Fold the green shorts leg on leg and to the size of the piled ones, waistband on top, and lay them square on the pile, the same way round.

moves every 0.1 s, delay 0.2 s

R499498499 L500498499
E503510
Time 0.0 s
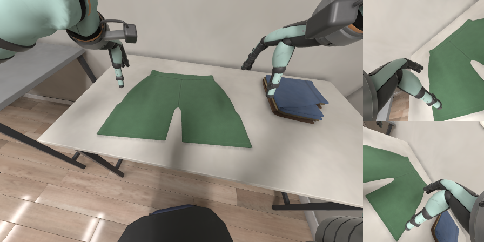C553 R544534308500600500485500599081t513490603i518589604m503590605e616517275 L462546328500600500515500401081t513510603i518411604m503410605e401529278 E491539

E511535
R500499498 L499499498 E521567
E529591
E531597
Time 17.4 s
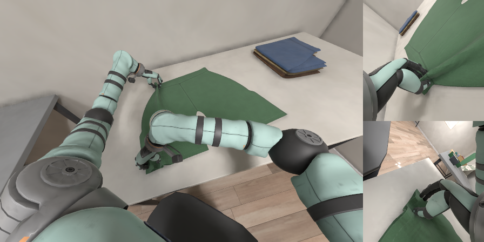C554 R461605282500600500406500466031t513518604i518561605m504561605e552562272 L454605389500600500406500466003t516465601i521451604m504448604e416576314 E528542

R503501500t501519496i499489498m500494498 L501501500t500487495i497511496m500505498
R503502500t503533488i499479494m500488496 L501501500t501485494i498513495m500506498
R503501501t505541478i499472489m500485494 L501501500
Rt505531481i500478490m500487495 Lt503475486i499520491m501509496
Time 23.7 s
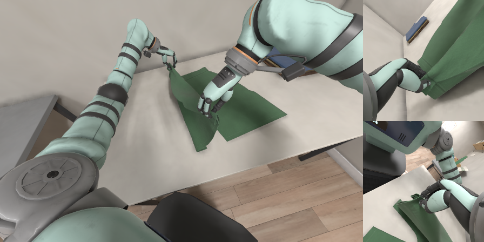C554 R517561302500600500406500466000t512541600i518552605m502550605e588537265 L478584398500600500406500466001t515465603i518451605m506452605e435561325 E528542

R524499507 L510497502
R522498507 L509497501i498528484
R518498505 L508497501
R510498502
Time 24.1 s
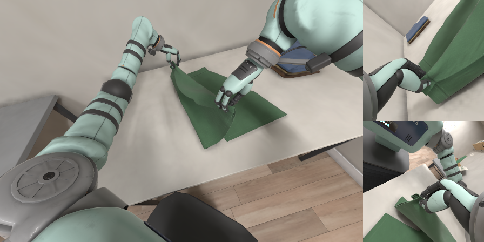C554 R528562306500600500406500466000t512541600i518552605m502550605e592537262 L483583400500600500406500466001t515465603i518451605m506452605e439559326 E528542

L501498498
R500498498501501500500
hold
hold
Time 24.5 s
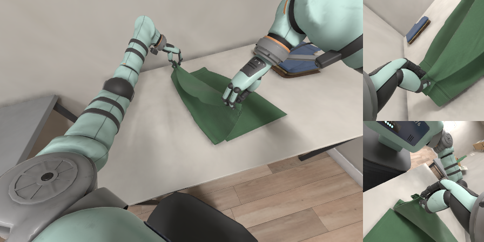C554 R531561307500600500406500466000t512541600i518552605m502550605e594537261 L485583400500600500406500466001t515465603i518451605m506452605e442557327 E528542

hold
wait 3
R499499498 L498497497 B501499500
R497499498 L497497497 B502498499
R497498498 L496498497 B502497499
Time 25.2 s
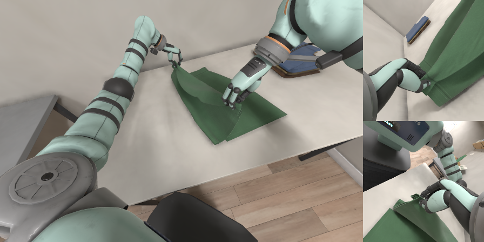C554 R531561307500600501406500466000t512541600i518552605m502550605e594537261 L485583400500600500406500466001t515465603i518451605m506452605e442558327 E528542

R496498498 L495499497 B503496499
R494498497500499500500 L493498496 B504496499
R493499497 L492498496 B505495499
R491499497 L490498496 B505494499
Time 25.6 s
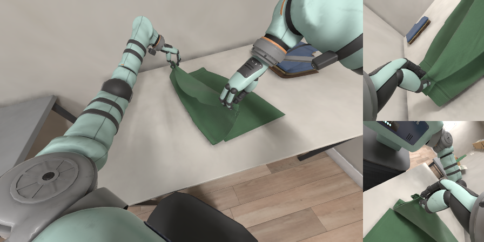C554 R529561307500600501406500466000t512541600i518552605m502550605e593537262 L482583400500600500406500466001t515465603i518451605m506452605e440558327 E528542

R490498496 L489498495500499500500 B506493498
R490498496 L488497494 B506493498
R489498496 L488497495 B507492498
R487499496 L486498495 B508491498
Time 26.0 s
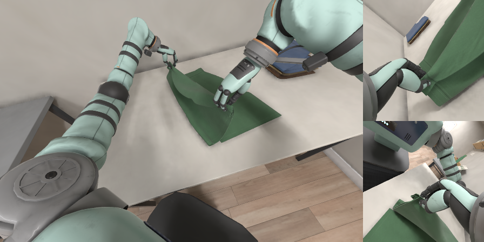C554 R525561306500600500406500465000t512541600i518552605m502550605e591537263 L478583399500600500406500465001t515465603i518451605m506452605e436560326 E528542

R487499496500499500500 L485498495 B508490497
R487498496 L484499495 B508490497
R485498495 L483497494500499500500 B509490497
R484498495 L482497494 B510489497
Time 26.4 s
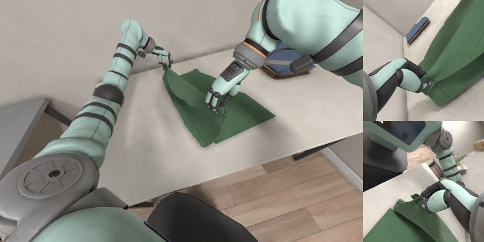C554 R520562305500600500406500465000t512541600i518552605m502550605e588537265 L471583397500600500406500465001t515465603i518451605m506452605e431561324 E528542

R484498496500499500500 L482498494 B510488497
R484499495 L482498494500499500500 B510488497
R484499494 L481498493 B510488497
R482498495 L480497493 B511488497
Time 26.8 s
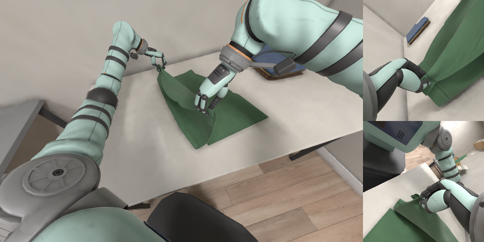C554 R512561304501600500407501464000t512541600i518552605m502550605e584536267 L463583396500600500407500464001t515465603i518451605m506452605e425562322 E528542

R482498495500499501500 L480498494 B511488497
R482498495 L480498494500499500500 B511487497
R482498495 L480498493 B511487497
R483498494501499500500 L480497493 B511487497
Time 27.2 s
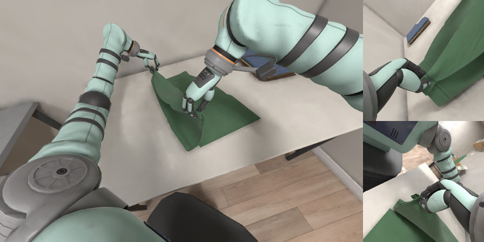C554 R504562302500600500407500463000t512541600i518552605m502550605e579536269 L454583394500600500407500463001t515465603i518451605m506452605e418563320 E528542

R483499494 L480498493 B511487496
R483499494 L480498493500499501500 B511488496
R483498494 L481498493 B511488497
R482498495500499500500 L481498494500499500500 B510488497
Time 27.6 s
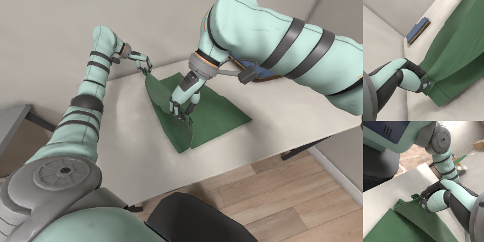C554 R496562301500600500408500462000t512541600i518552605m502550605e573536271 L445583392500600500407500462001t515465603i518451605m506452605e412563317 E528542

R483499495 L482498494 B510488497
R484498494 L482498493 B510488497
R485498495 L482497493500499500500 B510489497
R486498495 L483498494 B509489497
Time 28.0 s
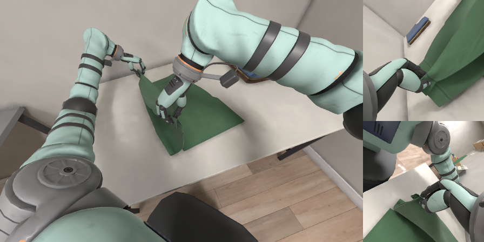C554 R489562299500600500408500461000t512541600i518552605m502550605e568535272 L437583390500600500408500461001t515465603i518451605m506452605e407563314 E528542

R486498495500499500500 L484498494 B509490497
R486499495 L485497494 B509490498
R487499495 L486498494 B508491498
R489498495 L487498494500499501500 B507491498
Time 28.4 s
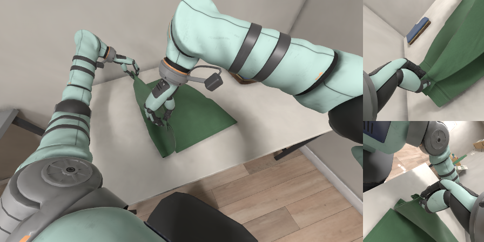C554 R482561298501600500408501460000t512541600i518552605m502550605e563535274 L429583388500600500408500460001t515465603i518451605m506452605e403563312 E528542

R490498496 L488498494 B507492498
R491498496501499501500 L490497495 B506493498
R491498496 L490498496 B505494498
R492498496 L491498496 B505494499
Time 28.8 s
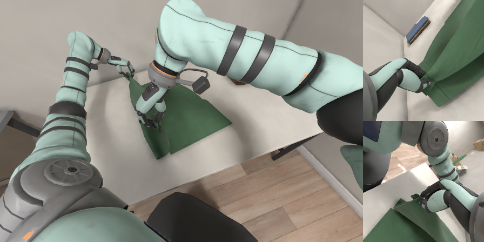C554 R477562297500600500408501460000t512541600i518552605m502550605e558534274 L424583386500600500409500459001t515465603i518451605m506452605e401562310 E528542

R494498496500500500500 L493498496 B505495499
R496499497 L495498496500499500500 B504496499
R496499498 L495498497 B502497499
R497498498 L496498497 B502498499
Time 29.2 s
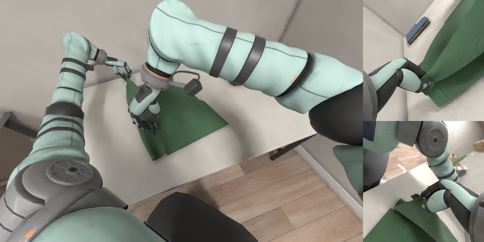C554 R474561296500600500409500459000t512541600i518552605m502550605e556534274 L420583385500600500409500459001t515465603i518451605m506452605e399561309 E528542

R498498497 L498497497
hold
hold
R500498498 L500498498
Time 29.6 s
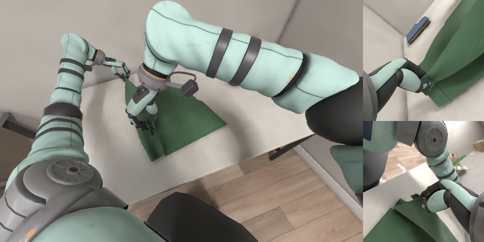C554 R472562296500600500409500459000t512541600i518552605m502550605e555534274 L419583385500600500409500459001t515465603i518451605m506452605e399561308 E528542

hold
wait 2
R507501502 L505499500
R513503505 L509500502
R517505506 L511501504
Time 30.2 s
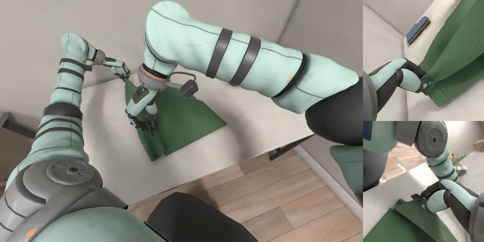C554 R472562295500600501409500459000t512541600i518552605m502550605e555534274 L418583385500600500409500459001t515465603i518451605m506452605e399561308 E528542

R518506507 L511502505
R518507508 L512502505
R519508509 L512502504
R520509509 L512503504
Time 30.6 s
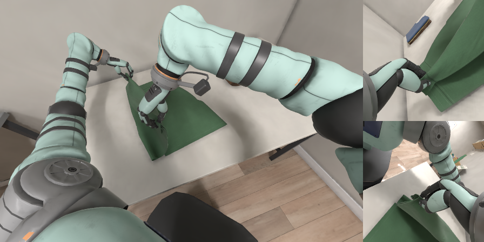C554 R479564299500600501409500459000t512541600i518552605m502550605e560537274 L423585387500600500409500459001t515465603i518451605m506452605e402562310 E528542

R521510509 L512503505
R521511509 L512504505
R521513509 L511504504
R521513509 L510504504500500503500
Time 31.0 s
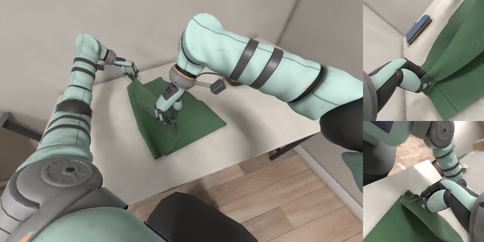C554 R487569303500600501409500459000t512541600i518552605m502550605e565540274 L428587390500600500409500459001t515465603i518451605m506452605e405563313 E528542

R521514509499500500500 L510505504500499505500
R520515509499499502500 L510505504500499506500
R520516509498499505500 L510506503500499506500
R519517509498499506500 L509506503499498506500
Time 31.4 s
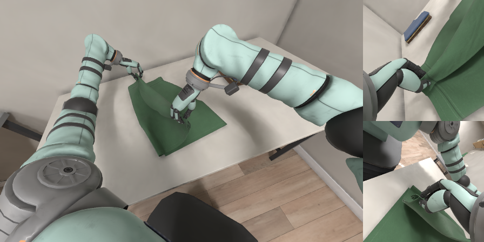C554 R496576308499600500409499459000t512541600i518552605m502550605e570545272 L432590392496600500409496458001t515465603i518451605m506452605e409563315 E528542

R518518509498499506500 L509506503499498505500
R517518508498499505500 L508505502500499505500
R516518507498498505500 L507506501500499505500
R515518507498498505500 L506506501500499505500
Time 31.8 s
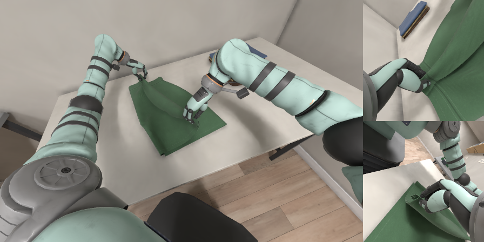C554 R504584313491600496410490458000t512541600i518552605m502550605e573553271 L436593395487599498411487456001t515465603i518451605m506452605e413564317 E528542

R514517506498499505500 L505506501499499505500
R512516505498499505500 L504505501499499504500
R511516505498499504500 L504505501500499504500
R510515504498500504500 L504505500500499504500
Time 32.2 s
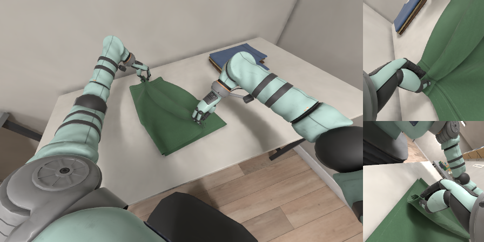C554 R510592316483598492412481456000t512541600i518552605m502550605e573559269 L438597396479598497413480455001t515465603i518451605m506452605e416564318 E528542

R508512502499500503500 L503503499500499503500
R505506500500500502500 L501501498500500502500
R502501499
hold
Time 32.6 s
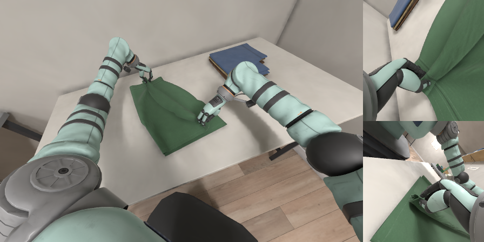C554 R514600318477597489414474456000t512541600i518552605m502550605e571563269 L439600397474597496415475454001t515465603i518451605m506452605e418565319 E528542

hold
hold
R502498499t506525484i499474487m502487494 L502497499t504466478
R503498499t505521487i499476489m502488495 L503497500t502473485i499521489m498510495
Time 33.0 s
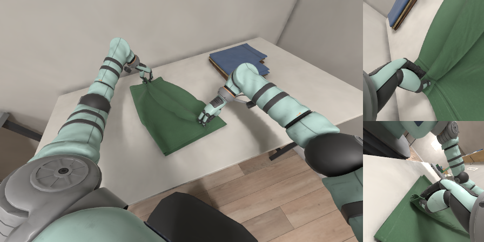C554 R515600319476597490414474456000t512541600i518552605m502550605e571564269 L439600397474596496415475454001t515465603i518451605m506452605e418565319 E528542

R503498499t504514493i499481492m501491496 L503498499t499491497i499508497m498503499
R503498499t502498500i500492497m500497498 L503498499t498505501i500499500m498498500
R503498499t501485504i500501500m500503500 L502498499t498511501i501494500m499494500
R503499499i501500500m501501500 L503498499t498508501i501498500m499497500
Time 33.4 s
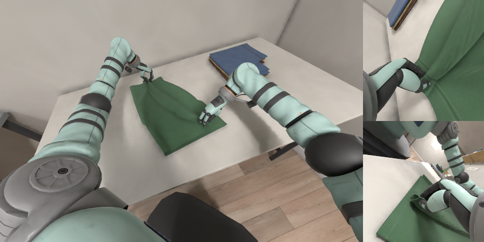C554 R515600319476597490414474456000t512541600i517552605m503551605e571563269 L440600397474596496415475454002t514466603i517451605m504452605e419565320 E528542

R503499499t502481503i500507500m501507500 L503498499t498512501i501492500m500493500
R503498499t501491502i500503500m500502500 L503497499t499506500i500497500m500497500
R503498499t500492501i500507500m500507500 L503497499t500507500i500494500m500493500
R503498499t499499500i500502500m500502500 L503498499t500501500i500499500m500498500
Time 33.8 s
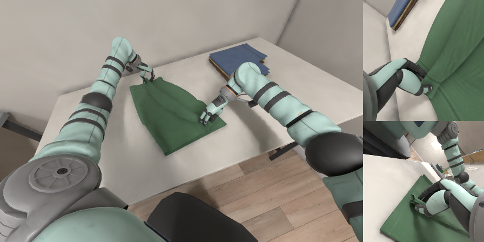C554 R517600320476597489414474456017t513524604i518554605m504554605e571563269 L441600397474596496415475454018t512477605i518445605m503446605e420564320 E528542

R502497499t500495500i500507500m500507500 L502497499t500504500i500494500m500494500
R501495498t500499500i500502500m500501500 L501494499t500501500i500498500m500498500
R500492498t500494500i500506500m500506500 L500491498t500506500i500493500m500493500
R500489498t500499500i500501500m500501500 L500489497t500502500i500498500m500498500
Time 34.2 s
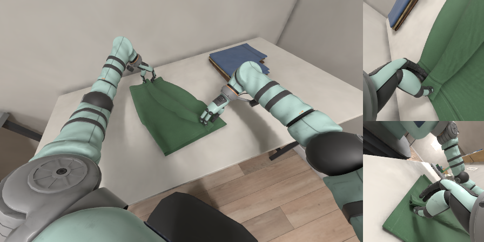C554 R518600320476597490414474456027t513519605i518559605m503559605e571563269 L442600398474596496415475454028t512481604i518441605m503441605e421564320 E528542

R500487498t500493500i500507500m500507500 L500487497t500507500i500493500m500493500
R500485498t500498500i500501500m500501500 L500485498t500502500i500499500m500499500
R500484498t500493500i500506500m500506500 L501483498t501507500i500494500m500494500
R500483498t500499500i500501500m500501500 L501482498t501502500i500499500m500499500
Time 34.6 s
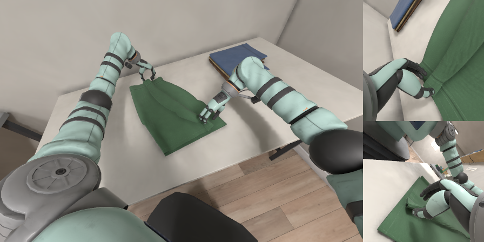C554 R517596320476597490414474456036t513515605i518564605m503564605e571561269 L442596398474596496415475454037t512485604i518436606m503435605e420562321 E528542

R500483498t500494500i500507500m500507500 L500482498t500507500i500493500m500493500
R501483498t500499500i500502500m500501500 L500483498t500502500i500498500m500498500
R501484498t500493500i500507500m500507500 L501483498t500506500i500493500m500493500
R500485498i500505500 L500484498m500496500
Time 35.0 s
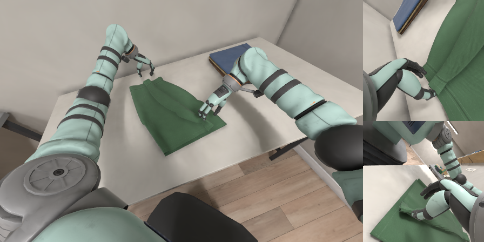C554 R517589320476597490414474456045t513511605i518568605m503568605e572558270 L442589398474596496415475454047t513490604i518431606m503431605e421559322 E528542

R500486498m500505500 L500486498t500504500
R500488498 L500488497
R500492498 L501491497
R501494498 L501493498
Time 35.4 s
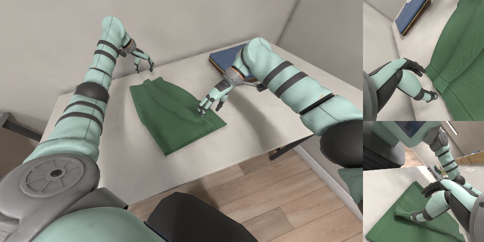C554 R517583320476597490414474456056t512506605i518574605m503574605e573555270 L442583398474596496415475454056t513495604i518426606m503426605e421556323 E528542

hold
hold
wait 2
Re498496501
R500499497 L500498497
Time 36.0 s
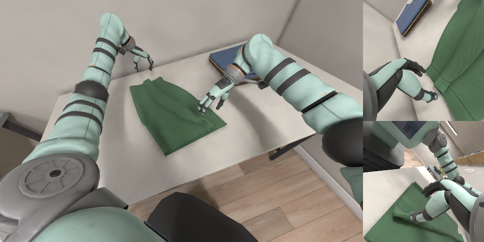C554 R518581320476597490414474456056t512505605i518574605m503574605e573553270 L442581398474596496415475454057t513495605i518426606m503426605e421555323 E528542

hold
hold
hold
R494498500501504498500t500498500i500502500m500502500 L501498498501499498500t500502500i500499500m500498500
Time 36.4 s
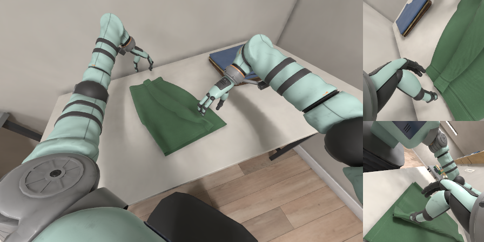C554 R517582320476597490414474456056t512505605i518574605m503574605e574553270 L442582398474596496415475454057t513495605i518426606m503426605e421555323 E528542

R488499503502508497500t500496500i500503500m500503500 L501498497502498496500t500503500i500498500m500497500
R485499504502510496500 L500498496503498495500i500497500
R484500505502512495500t500496500i500503500m500503500 L500499496503498494500t500503500m500497500
R483500505503513495500 L500499496503498493500i500498500
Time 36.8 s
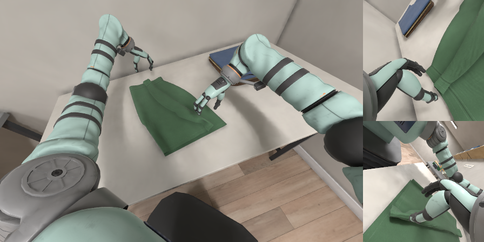C554 R514582321479597493410478463061t512503605i518576605m503576605e573553270 L442582398477597497415479452060t512497605i518425606m503424605e420556322 E528542

R482501505503514495500t500497500i500503500m500503500 L501498495503497492500t500503500i500497500m500497500
R481502505503515494500 L501499494504497492500
R480503505503515493500t500498500i500503500m500503500 L502500493504497492500t500503500i500497500m500497500
R480503504503516493500 L502500492504497492500
